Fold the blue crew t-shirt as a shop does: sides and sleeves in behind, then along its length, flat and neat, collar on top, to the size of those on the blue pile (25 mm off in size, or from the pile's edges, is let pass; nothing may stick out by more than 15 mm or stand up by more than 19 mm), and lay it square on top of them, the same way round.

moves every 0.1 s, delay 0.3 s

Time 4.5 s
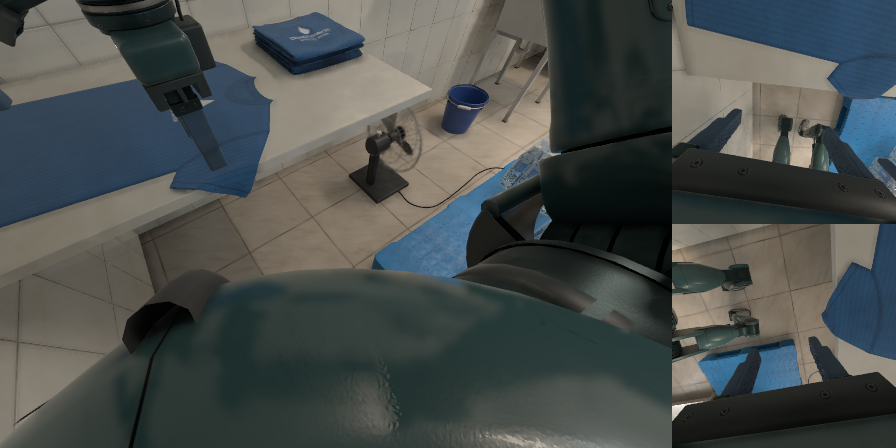C556 R458551314500600500445500584066e532488325 L394537308500600500588500548110e384495235 E472556

R499503497500510500500
R499503498500509500500e498495495
R499503498500508500500
R499502498500506500500
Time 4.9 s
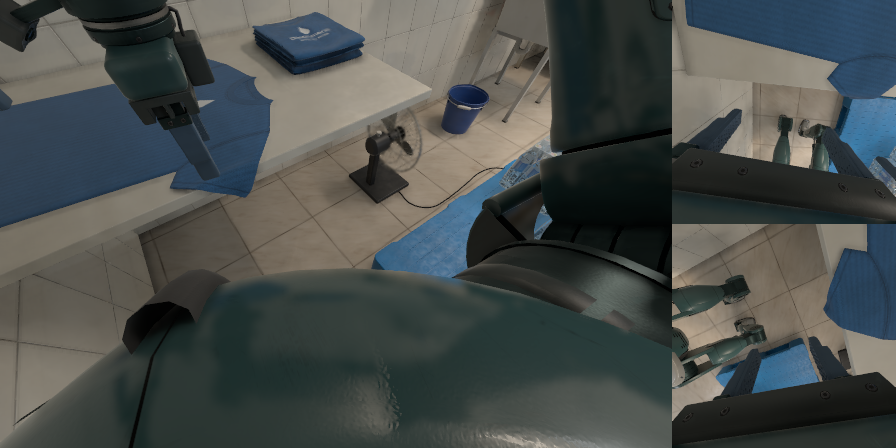C556 R457553313500600500461500592066e530487323 L394537308500600500588500548110e384495235 E472556

R500501499500504500500
R500500500
hold
hold
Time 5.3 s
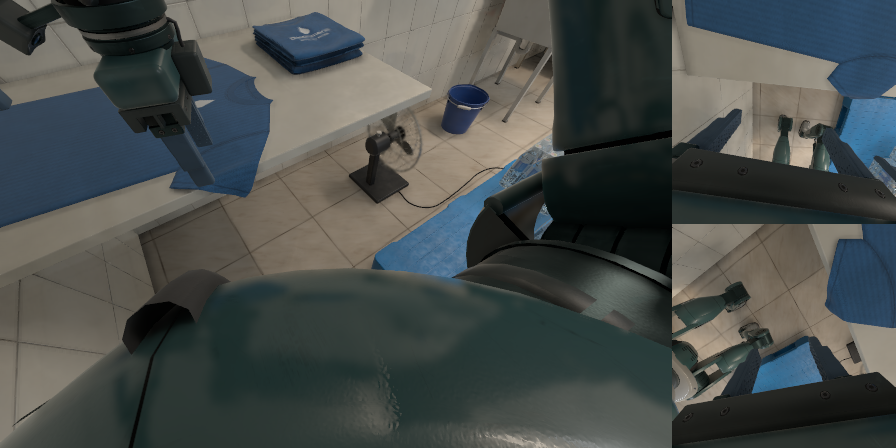C556 R457554312500600500472500596066e530486322 L394537308500600500588500548110e384495235 E472556

B503498501
B511493503
B523485505
B534478508
B543473510
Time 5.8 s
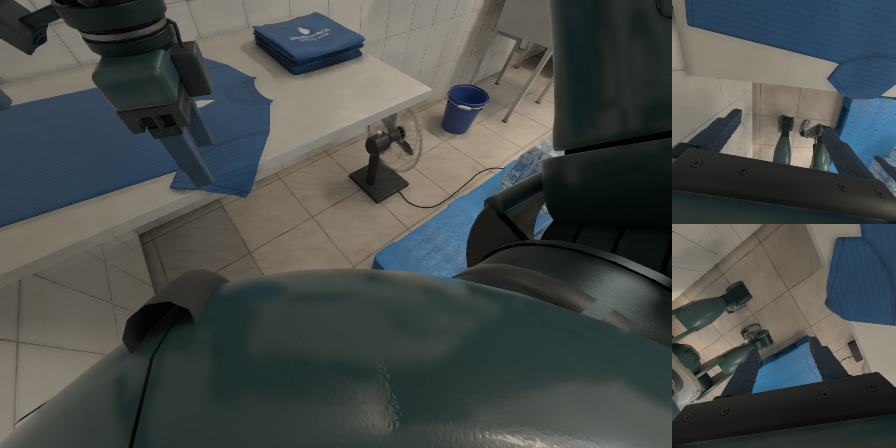C556 R457554312500600500473500596066e530486323 L394537308500600501588500548110e384495236 E472556

B548470511
B550469511
B548470511
B543473510
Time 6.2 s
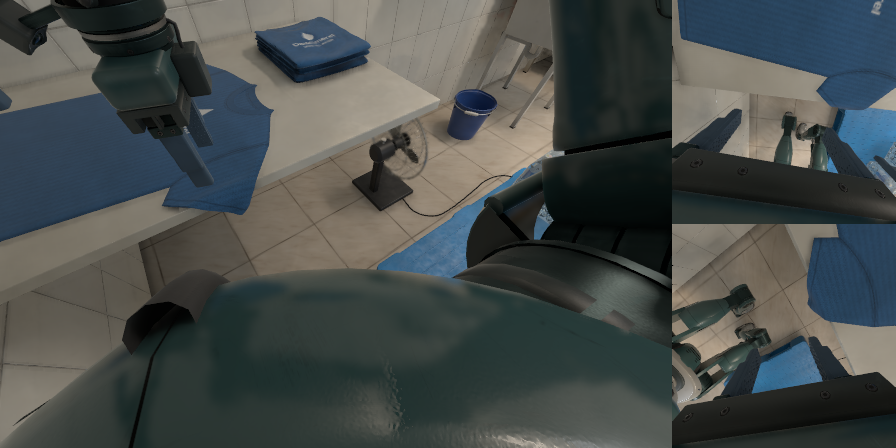C556 R457554312500600500472500596066e530486325 L394537308500600501588500548110e385495237 E472556

B535477509
B525484506
B514492503
hold
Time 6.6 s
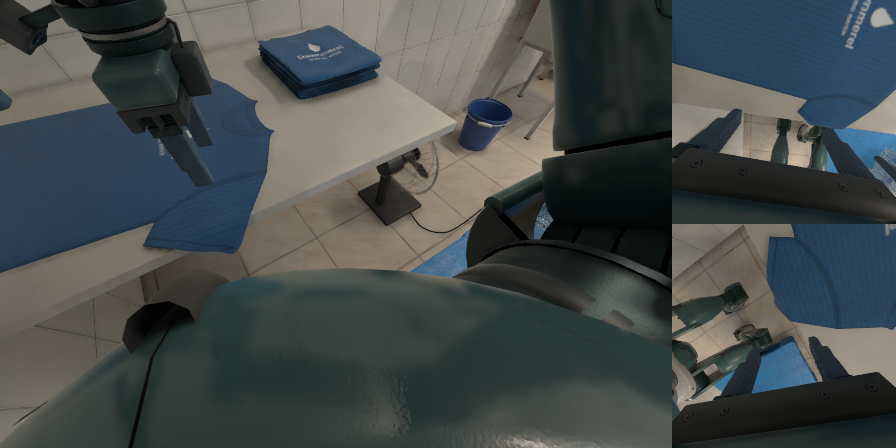C556 R457554312500600500473500596066e530486324 L394537308500600500588500548110e385495236 E472556

B499500500
B500499500
B502498501
B504498501
